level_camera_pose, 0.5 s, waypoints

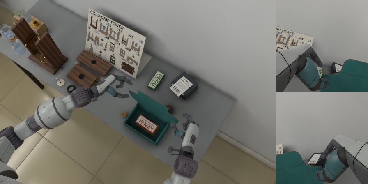R 95 1262 405, -38 59 71, 77 -24 60, 29, tips 21 23 153, 22 92 155, 9 54 93. L -173 1262 593, 80 60 -9, -29 24 -93, 30, tips 21 -23 153, 22 -91 155, 8 -55 93. Base. Camera 1461, -8 91 41, 100 9 0
R524815351462559571577476560029t500500500i500500500m500500500 L457816398580560491471524407030t500500500i500500500m500500500 B500500500

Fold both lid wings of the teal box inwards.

R519820355463559571577476560018t501507500i502490500 L461820395580560491471524407017t500493500i502513500m500500499 B499500500
